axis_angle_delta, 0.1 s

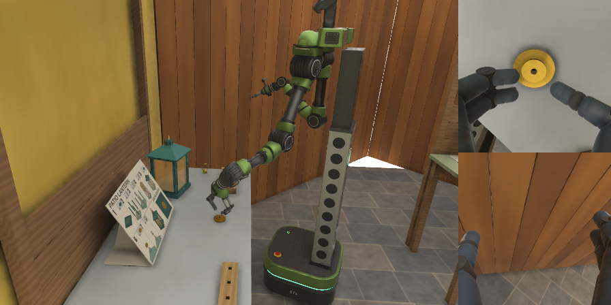R 519 -380 398, 69 -62 -37, -52 -79 33, 126, tips 0 -75 146, 12 74 147, -12 74 147. L 319 673 42, 0 0 -100, 99 -17 0, 32, tips 0 25 130, 12 -24 130, -12 -24 131. Base. Camera -256 1855 875, 38 -85 -37, -91 -42 2

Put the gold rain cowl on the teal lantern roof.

right position: 0.0 0.0 0.0; rotation: 0.99 0.14 -0.08 0.1; index: 0.0 0.0 0.0; middle: 0.0 0.0 0.0
left position: 0.0 0.0 -0.3; gripper: 3.2; thumb: 0.0 0.0 0.0; index: 0.0 0.0 0.0; middle: 0.0 0.0 0.0
base: 0.0 0.0 0.0
